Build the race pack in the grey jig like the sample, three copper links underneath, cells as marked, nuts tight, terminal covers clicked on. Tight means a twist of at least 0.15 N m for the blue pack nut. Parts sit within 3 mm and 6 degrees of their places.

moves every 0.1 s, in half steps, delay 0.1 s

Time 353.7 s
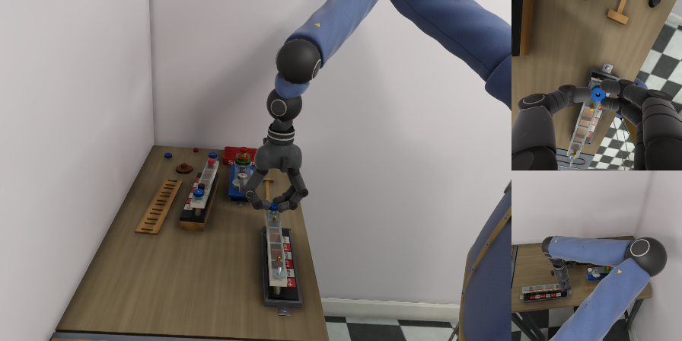C526 R520631467500600500600500509012t500481658i515514660m485517660e581497542

R500498496500594500500
R500498496500592500500e502520512
R500498496500592500500
R500498496502592500500e500518510
R500498496502590500500
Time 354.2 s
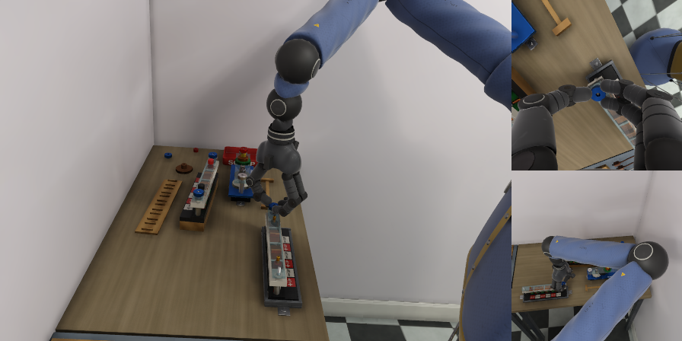C526 R521631467500600500569500428012t500481658i515514660m485517660e581501544

R498498496500588500500t500506497m500491495e502498500
R500498496500588502500
R500498496502590502500e502510506
R500498496500592500500
R500498496500592500500e502518510
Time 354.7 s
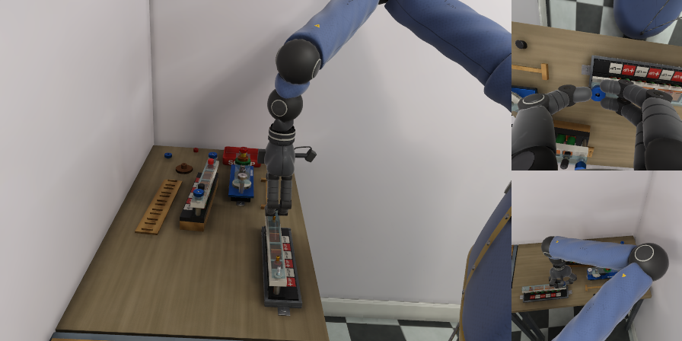C526 R521631467500600500499500400012t500481658i515514659m485517660e582502544

R500498498500594500500
R500498498500594500500e502518508
R498498498502592502500
R500498498502592502500
R500498498500594500500e506518512
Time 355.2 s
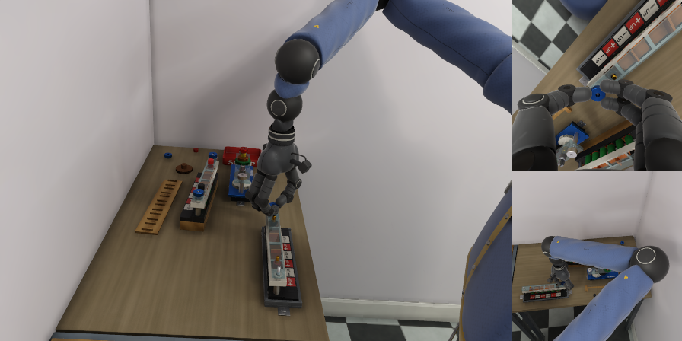C526 R521631467500600500416500445012t500481658i515514659m485517660e581507547

R498496498500592500500
R498496498500582500500
R500498498500568502500e504512508
R500496498502540502500i500497499
hold
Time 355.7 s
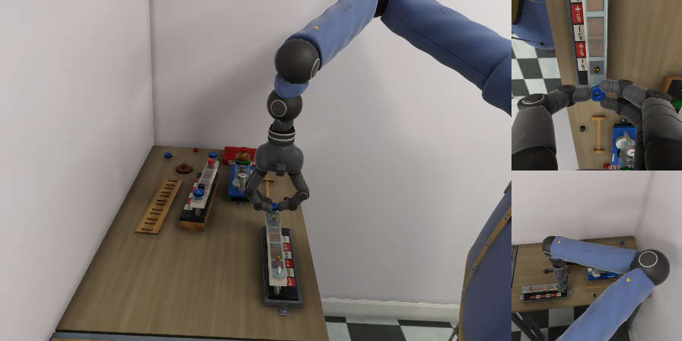C526 R521631467500600499402500517012t500481658i515514659m485517660e581509548

R500496498500500500500
hold
Rt500505498m500493496
Rt500502500i500499500m500498499
R500496498500496500500t500499500i500501500m500501500
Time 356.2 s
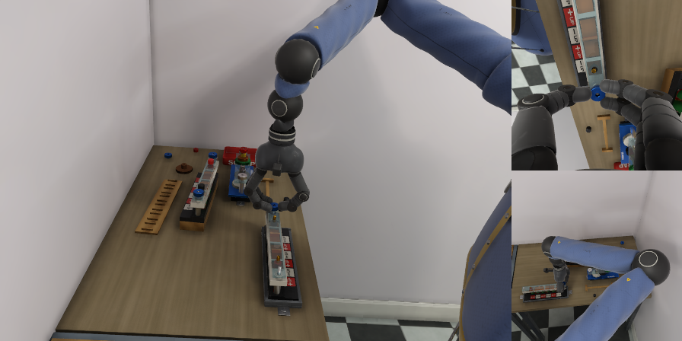C526 R521631467500600499402500519013t500480659i515514660m485517660e582510548

R500496498500488500500t500498500i500502500m500502500
R500496498500478500500t500497500i500503500m500503500
R500494498500454500500t500497500i500504500m500504500
R500494498500430500500e504490498
R500496498500416500500t500498499
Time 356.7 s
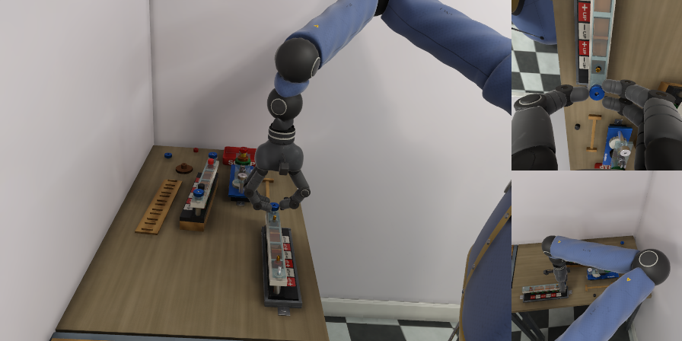C526 R521630467500600499400500492020t500476659i515518660m485521661e582509548

R500498498500410500500t500500499i500503500e502488496
R500498500500408500500t500501500
R500498498500406500500e502486496
R500498498500406500500
R500496498500406500500i500501500e502488496
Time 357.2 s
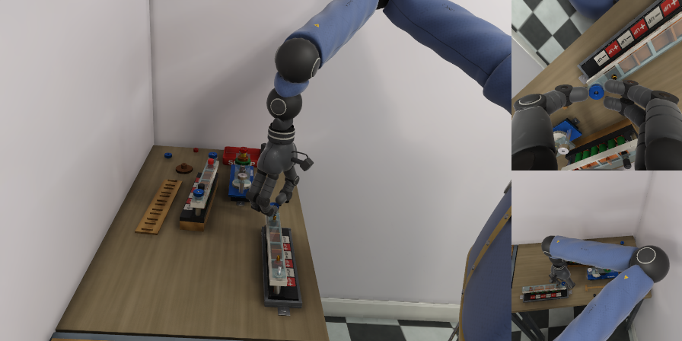C526 R521631467501600500450500413022t500477658i515521660m485522661e582504546

R500496498500406500500
R500498498500406500500e500486494
R500500498500406500500
R500498496500406500500e500488494
R500496496500406500500
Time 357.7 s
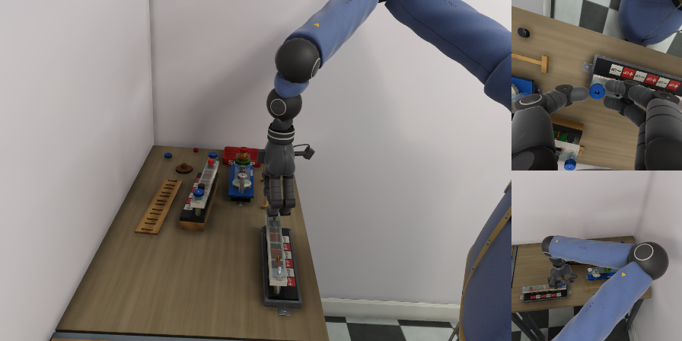C526 R520631467500600500538500407023t500477659i515522660m485522661e581499543

R500496498500406500500e502486494
R500498498500408500500
R500498496500408500500e500486492
R500498496500406500500
R500496496500406500500e502486494
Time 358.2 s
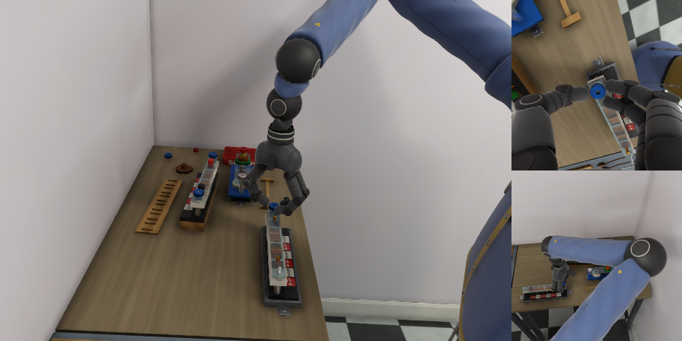C526 R520631467500600500593500464023t500477659i515522660m485522661e581496541

R502496496500406500500
R502498496500406500500e502486494
R502498496500406500500
R500496496500406500500e502486492
R502498498500406498500
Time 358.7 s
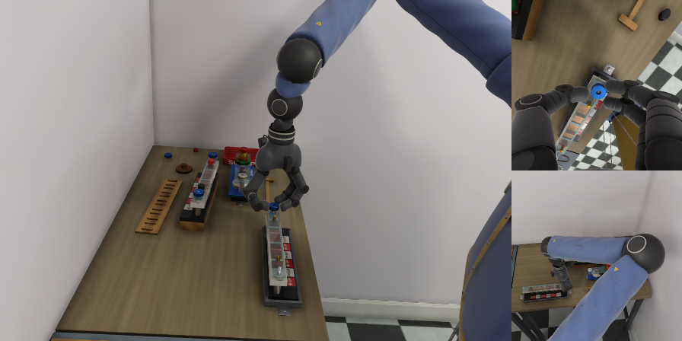C526 R520630466499600500586500551023t500477659i515522660m485522661e581491538

R502498498500406498500e500486492
R500496498498406500500
R502496496498408500500e504486494
R502498496500408500500
R502498498500406500500e500484490
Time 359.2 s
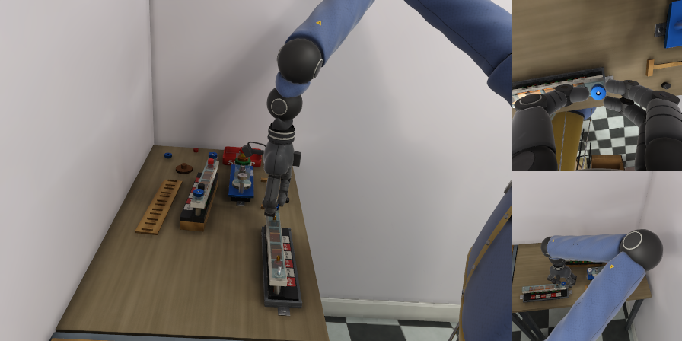C526 R520630466500600500504500600023t500477659i515522660m485522661e581485535

R502498498500406500500
R502498498500406500500
R502498498500410500500e502486490
R502500498498420500500
R502500498500438500500
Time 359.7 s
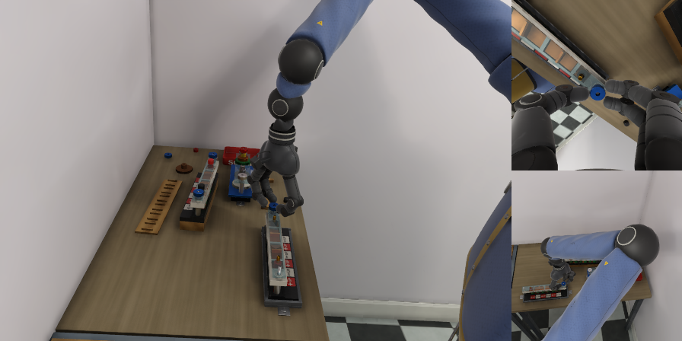C526 R521631466500600500427500568023t500477659i515522660m485522661e582481531

R500500498500466500500
hold
hold
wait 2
Rt500505500i500495500m500494499
hold
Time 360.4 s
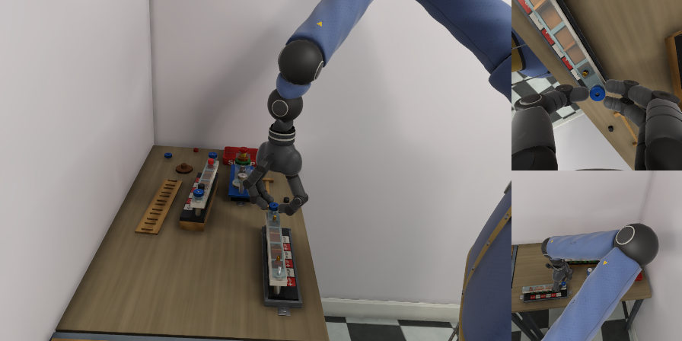C526 R521631466500600499418500557022t500477659i515522660m485522661e581480531

Ri500495500
Rt500498500i500495500m500499500
Ri500495500
Ri500495500
Rt500502499i500500499
Rt500505498i500499499m500497499
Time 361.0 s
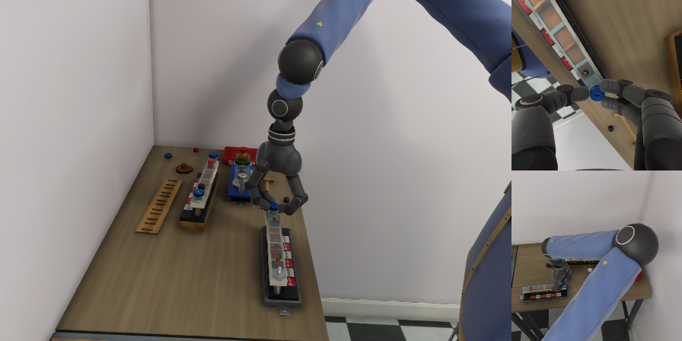C526 R521631466500600499418500557015t500479658i515514660m485518660e581480531

Rt500506497i500498498m500496498
Rt500506498i500497498m500496498
Rt500505498m500495498
Rt500505498i500496498m500495498
Rt500505498
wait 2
R500496498500514500500
R500496498500532500500e500504504
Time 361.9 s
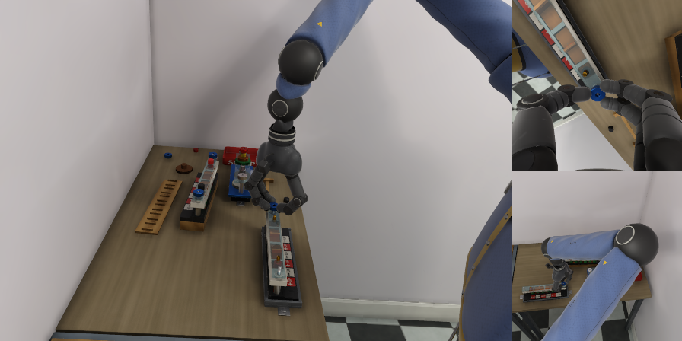C526 R521631466500600499418500558013t500480658i515514660m485517660e581481531

R500498498502556500500
R500498498502574500500t500506498i500495498
R500496498500586500500t500506497m500494497e504520518
R500498498500592502500t500507497i500494498m500493497
R500498496502592500500i500494497m500493496
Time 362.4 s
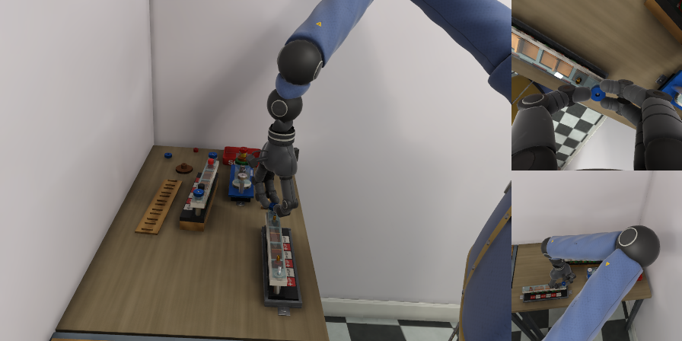C526 R520631466500600499462501592013t500480658i515514660m485517660e581483533

R500496496500592500500e500520512
R500498496500594500500
R500498496502594500500
R500498496502592500500e498520512
R500498496500592500500
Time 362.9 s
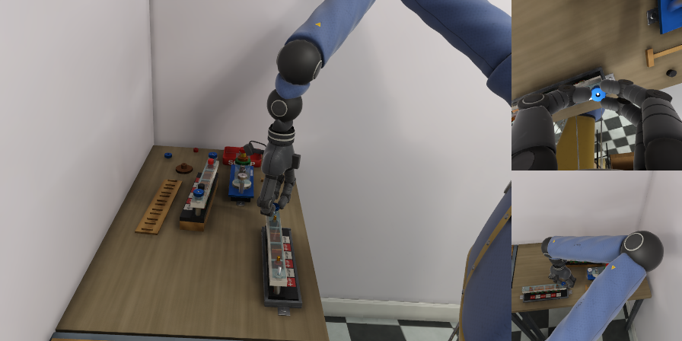C526 R520631467500600500556500583012t500481658i515514660m485517660e581489537

R500496498500594500500e502518514
R500496498500594500500
R500498496502592500500
R500496496502592500500e500518510
R500496496500594500500
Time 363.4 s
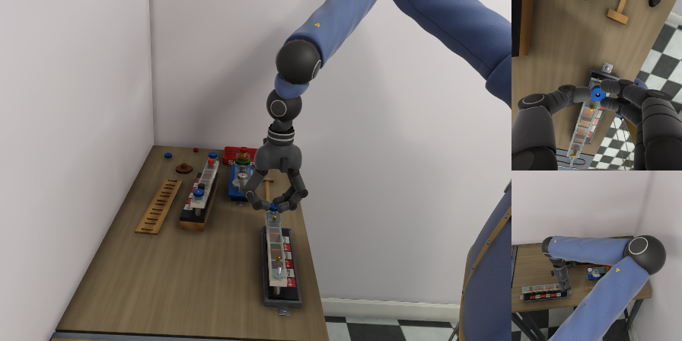C526 R520631467500600500598500517012t500481658i515514660m485517660e581493540

R500498496500594500500e502518512
R500498496500592500500
R500498496502592500500
R500498496502592500500e500518510
R500498496500594500500
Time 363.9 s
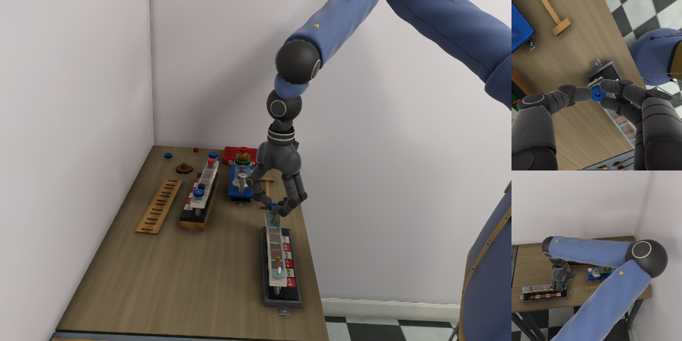C526 R521631467500600500569500427012t500481658i515514660m485517660e581499543

R500498496500594502500e504520512
R500496496500592502500
R498498496502592500500e500518510
R498498496502594500500
R500498496500594500500e502518510
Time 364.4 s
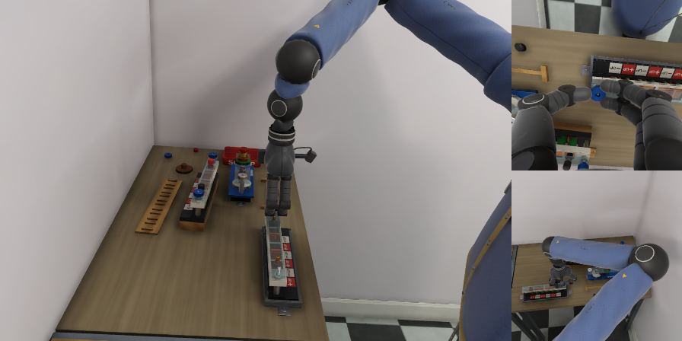C526 R521631467501600500486500401012t500481658i515514660m485516660e581503545

R500498498500592502500
R500498498502592502500
R500498498502594500500e502518510
R500498498500594500500
R500498498500594502500e506518510
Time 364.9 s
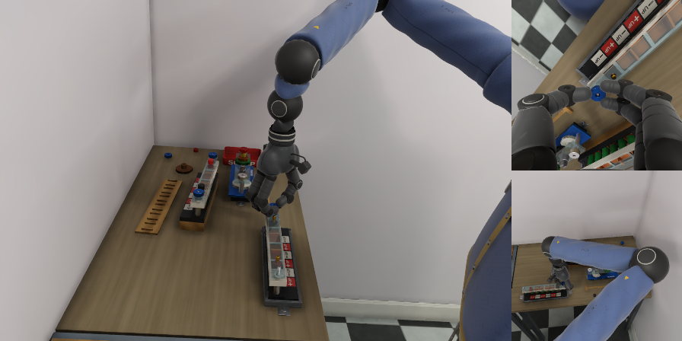C526 R521631467501600500414500449012t500481658i515514660m485516660e581508547

R500496498500590500500
R500496498502580500500
R498498498502562500500e500508504
R498496498500532500500
R500496498
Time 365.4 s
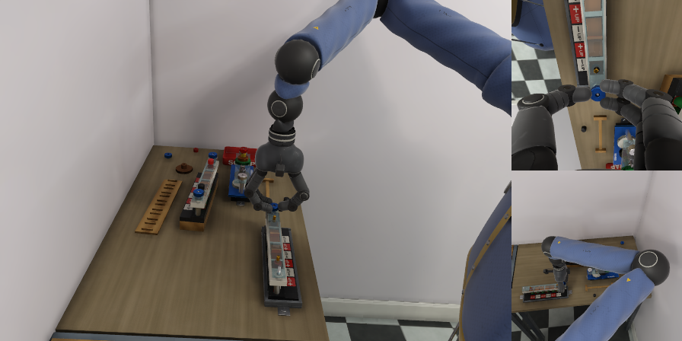C526 R521631467500600499402500518012t500481658i515514660m485516660e582510548

hold
hold
Rt500504498i500496498m500495497
R500496498502496500500t500501500i500499500m500499500
R500496498502488500500t500499500i500501500m500501500
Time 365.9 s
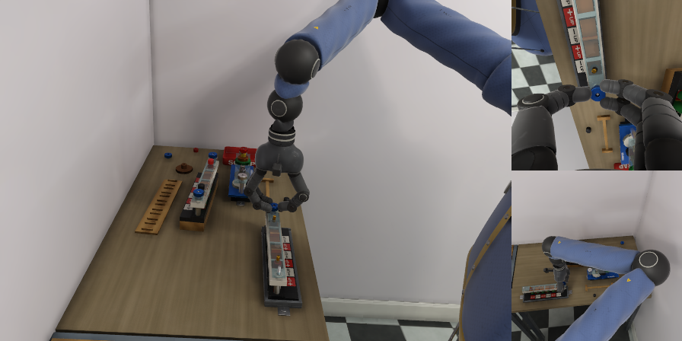C526 R521631467500600499402500518013t500480658i515514660m485516660e581510548

R500494498500476500500t500498500i500503500m500503500
R500492498500454500500t500497500i500504500m500504500
R500494498500432500500t500497500i500504500m500504500e504488498
R500496498500416500500
R500496498500408500500t500500499i500504500e502488498
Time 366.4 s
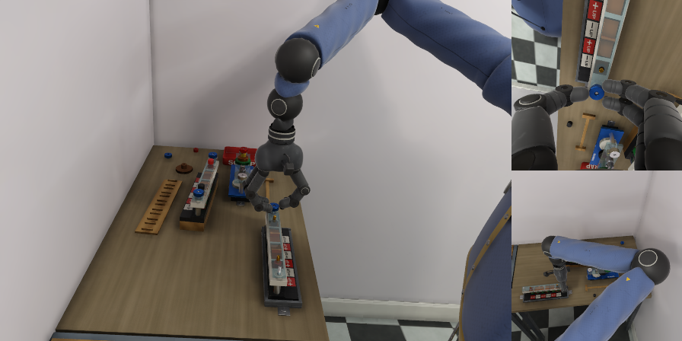C526 R521630467500600500405500468021t500476659i515518660m485521660e582507547

R500498498500406500500t500501500
R500498498500406500500e502488496
R500498500500406500500
R500496500500406500500e504486496
R500498498500406500500
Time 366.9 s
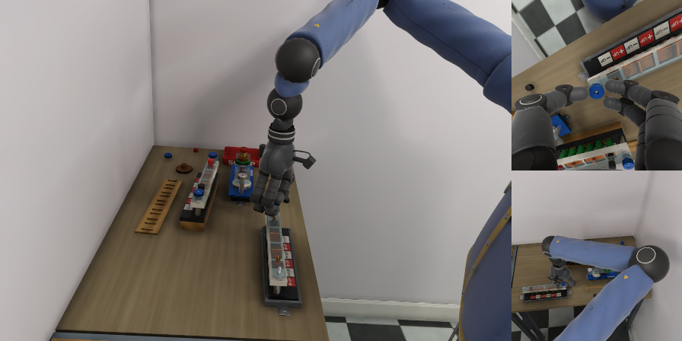C526 R521630467500600500467500406022t500477659i515521660m485522660e582503545

R500496496500406500500e500486494
R500498498500408498500
R500498498500408500500e502486494
R500498496500406500500
R500496496500406500500
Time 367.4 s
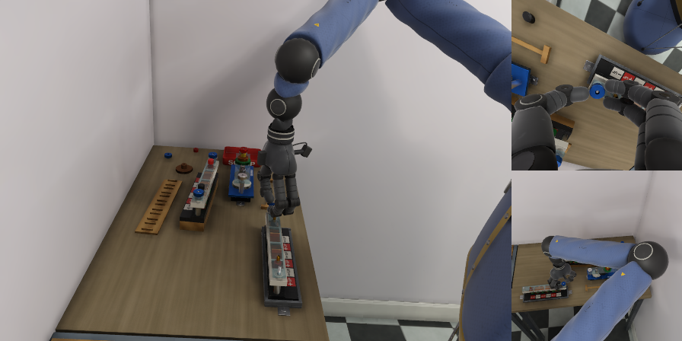C526 R520631467500600500546500411022t500477659i515521660m485522660e582500544

R500498496500406500500e500488494
R500498498500406500500
R500496496500406500500e502486494
R500498496500406500500
R500498496500406500500e502484492
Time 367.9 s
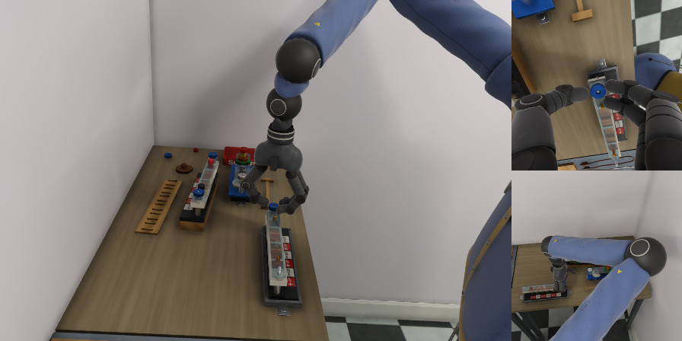C526 R520630467500600500600500490022t500477659i515521660m485522660e581494540

R502498496500406500500
R502496496500406500500e502486494
R502496496500406500500
R502498498500408500500e502486494
R502498498500408500500
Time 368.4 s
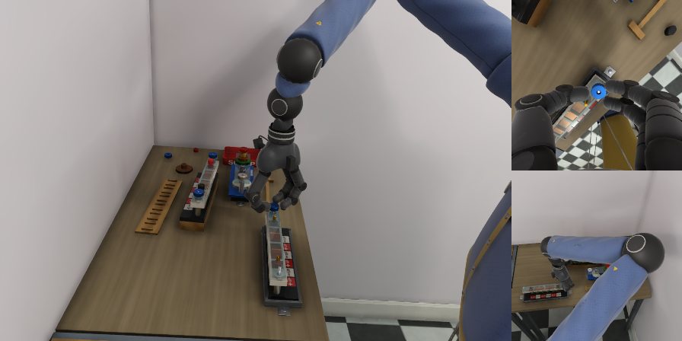C526 R520630466499600500575500566022t500477659i515521660m485522660e581490538

R502496496500406500500e502486492
R502498496500406498500
R502498498500406498500e502486492
R500498498498406500500
R502496498498406500500e504484492
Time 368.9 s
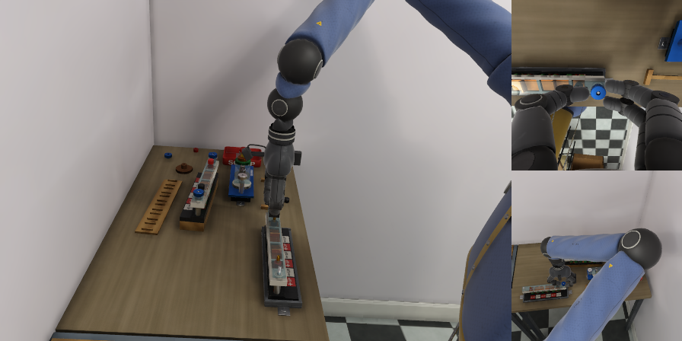C526 R521631466500600500495500600022t500477659i515521660m485522660e581485535

R502496500500406500500
R502498498500410500500
R502502498500420500500e498492492
R500502498500438500500
R500500496500468500500
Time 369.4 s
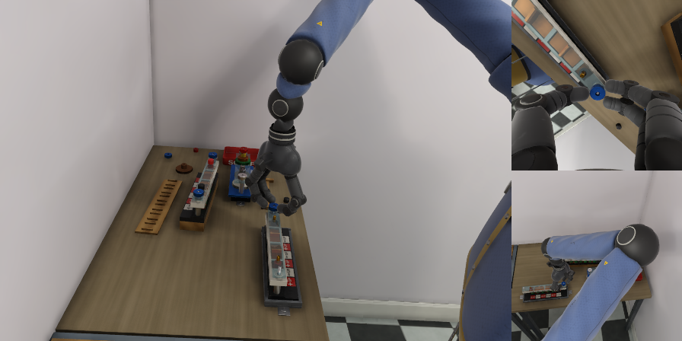C526 R521631467500600500423500564022t500477659i515521660m485522660e581481532

R502500498500490500500
hold
hold
Rt500506500i500495500m500494500
hold
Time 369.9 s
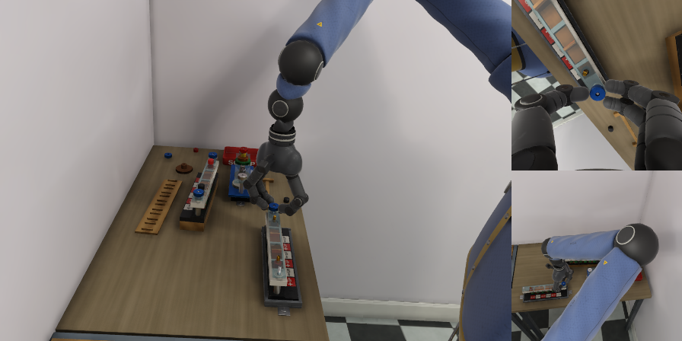C526 R521631467500600500417500556020t500478659i515521660m485521661e581481531

Ri500495500
Rt500498499i500495500m500500499
Rt500500499i500499500m500498499
Rt500504497i500498498m500496497
Rt500508496i500496497m500493497
Rt500508496i500495497m500493497
hold
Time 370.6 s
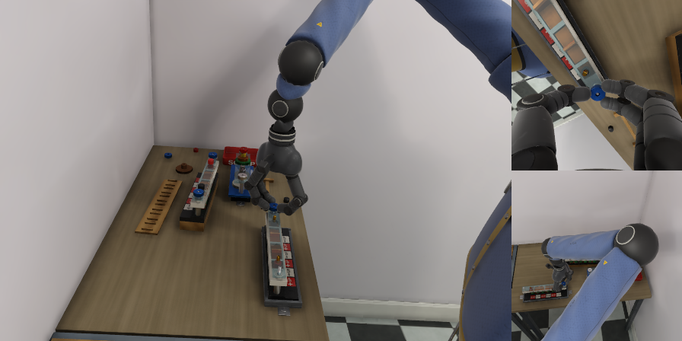C526 R521631467500600500418500557013t500481658i515516660m485516660e581481531

Rt500507497i500494498
hold
Rm500494498
hold
R500496498500504500500
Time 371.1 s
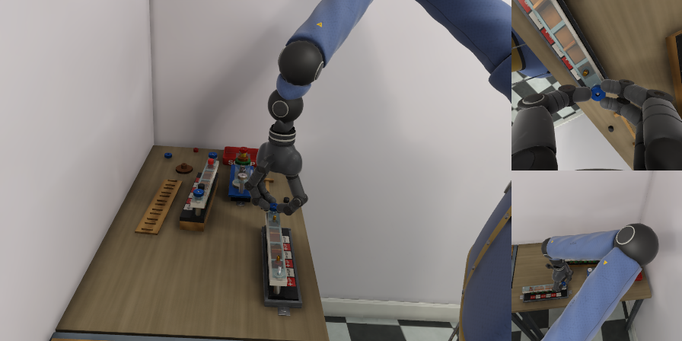C526 R521631467500600500418500557012t500481658i515515660m485516660e581481531

R500496496500518500500
R500496496500536500500
R498496496500558500500e500510508
R498496496502576500500
R500496496502588500500
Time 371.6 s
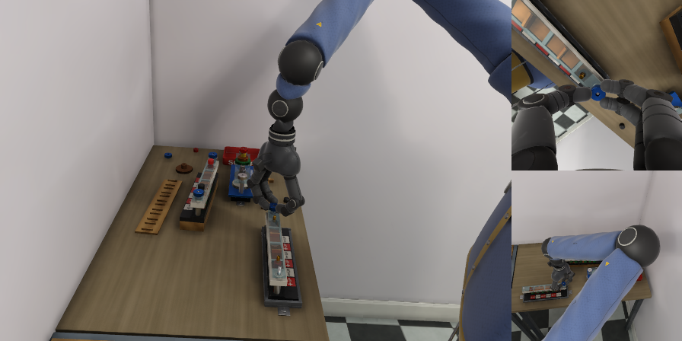C526 R521631466500600499442501582012t500481658i515515660m485516660e581483533

R500498496500592500500e502522516
R500498498500592502500
R498496498502592502500
R498498498502594500500i500494496e498520512
R500498496500594500500
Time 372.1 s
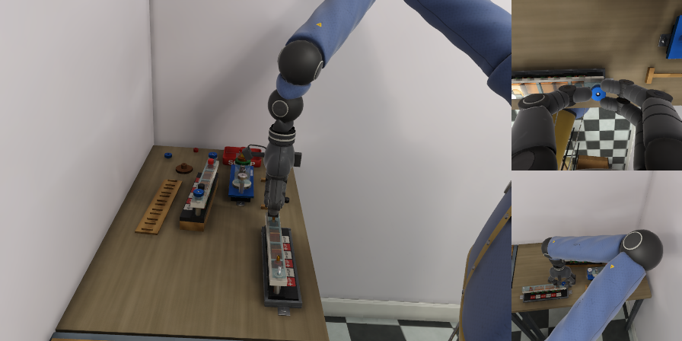C526 R520631467499600500526500597012t500481658i515515660m485516660e581488536

R500496496500594500500
R500496498502592500500e498518510
R500496498502592500500
R500496498500594500500e500518510
R500496498500594500500
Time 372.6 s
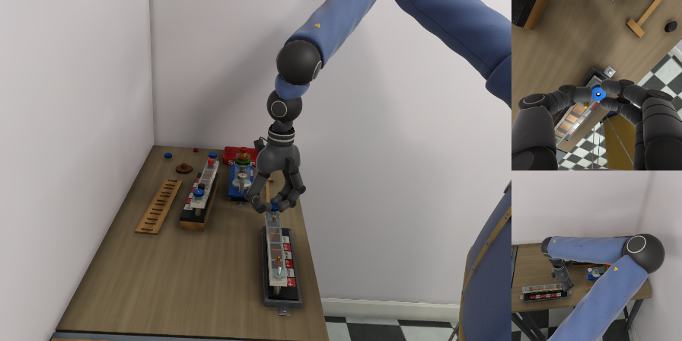C526 R520631467500600500592500540011t500482658i515515660m485516660e581493540

R500496498502592500500
R500496498502592500500e500518510
R502496498502594500500
R502496498500594500500e502518510
R500496498500592500500
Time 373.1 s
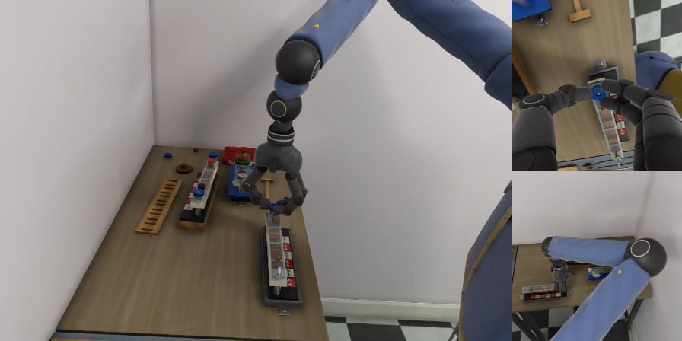C526 R520631467500600500588500453011t500482658i515515660m485516660e581497542

R500496498502592500500
R502496496502594500500e500518508
R502498496500594500500
R502498496500592500500e502516510
R502496496500592500500
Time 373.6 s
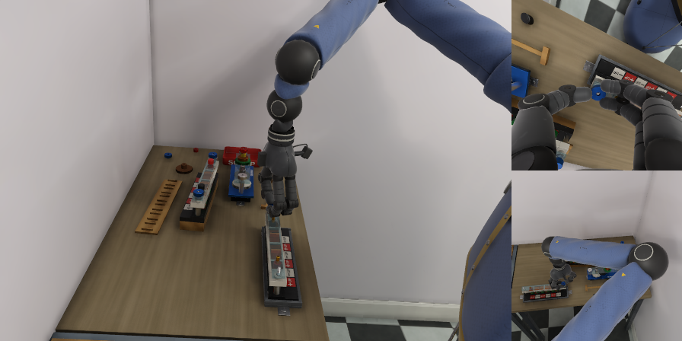C526 R521632467500600500518500402011t500481658i515515660m485516660e582502545

R500498496502594500500
R502496496500594500500e502518508
R502496496500592500500
R502498496500592500500e502518508
R500496496500594500500
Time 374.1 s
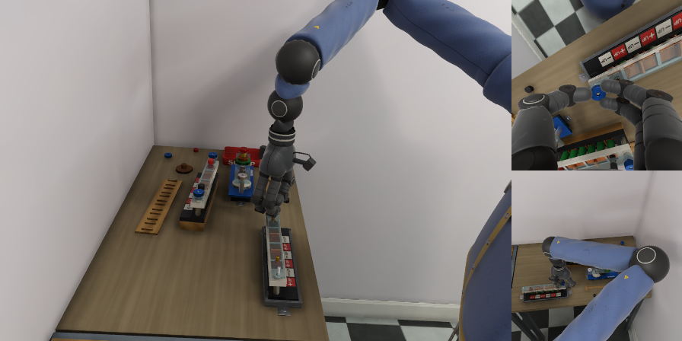C526 R521632467500600500435500424011t500481658i515515660m485515660e582506547

R500496496500594500500e502518508
R500496496500594500500
R500496496500588500500e502516508
R500496498500578500500
R500496498500556500500
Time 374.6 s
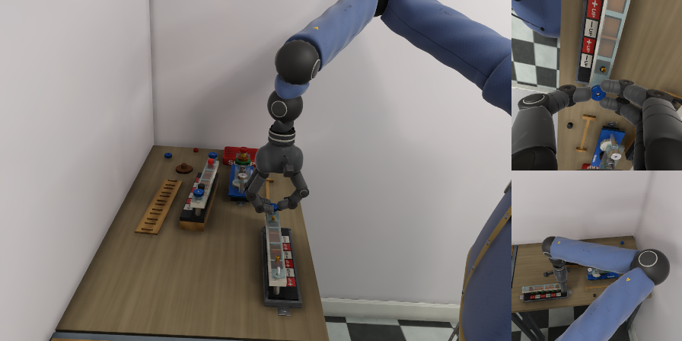C526 R521632467500600499400500493011t500481658i515515660m485516660e581509548

R500496498500526500500
hold
Rt500506498i500494495m500494497
hold
Rt500503499i500496498m500497499
Rt500501500i500499500m500499500
R500496498500494500500t500499500i500502500m500501500
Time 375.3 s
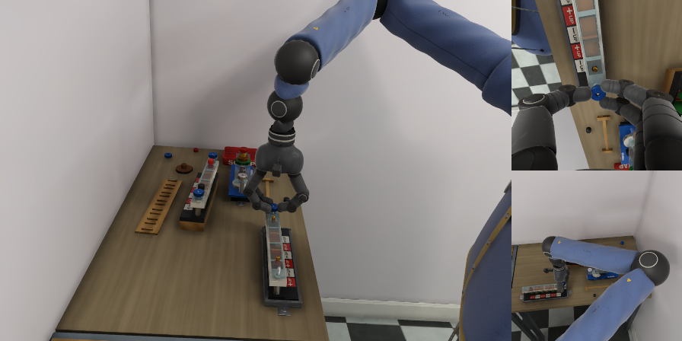C526 R521632467500600499402500519012t500481659i515515660m485515660e581511549

R500494498500484500500t500498500i500503500m500503500
R500492498500468500500t500497499i500504499m500504499e504490498
R500492498500444500500t500497499i500504500m500504500e506486498
R500494498500424500500e504488498
R502496500500412500500i500502500m500502500
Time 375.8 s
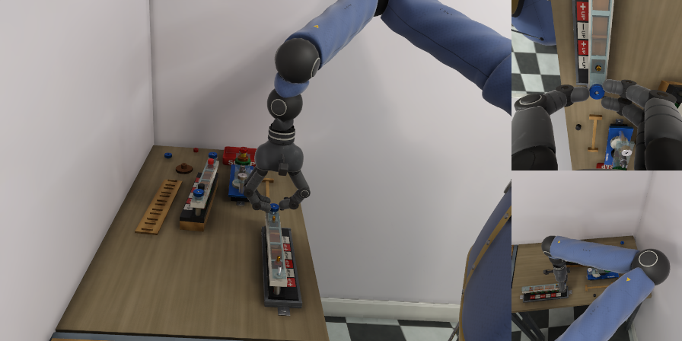C526 R521631467500600499401500486020t500477658i515519660m485520660e582508547

R500498500500408500500t500501500i500502500m500502500e502486496
R500498498500406500500
R500496498500406500500
R502498498500406500500e502490496
R500498498500406500500
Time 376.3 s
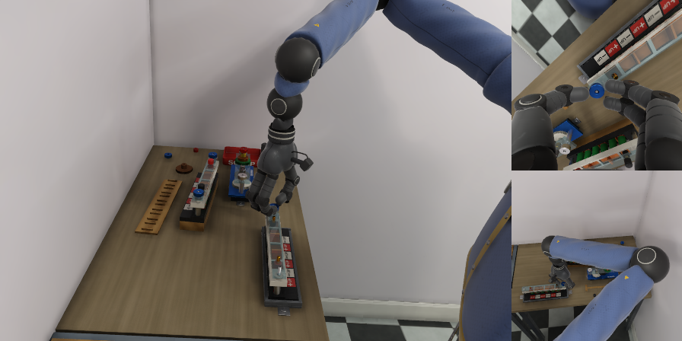C526 R521630467500600500449500414022t500477658i515522660m485522660e582504546

R498496498500406500500e500486494
R498496498500406500500
R500498498500406500500e500490494
R500500496500406500500
R500496496500406500500e500486492
